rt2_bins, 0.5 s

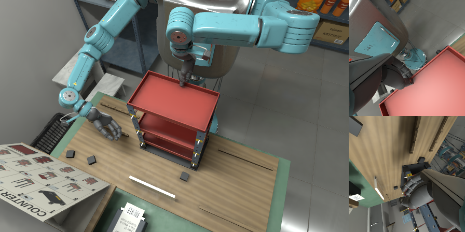R 604 -145 1024, 49 86 -15, -64 24 -73, 16, tips 15 31 124, 24 62 125, 7 62 125. L 392 60 1220, 44 -2 -90, 90 1 44, 0, tips 15 -39 124, 23 -53 124, 6 -54 125. Base. Camera 834 218 1785, -46 -20 -86, -39 92 -1

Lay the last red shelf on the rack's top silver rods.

0 128 128 128 128 128 128 211 128 128 128 128 128 128 128 128 128 128 128 118 128 128 128 255 128 128 128 128 128 128 128 128 128 128 128 128
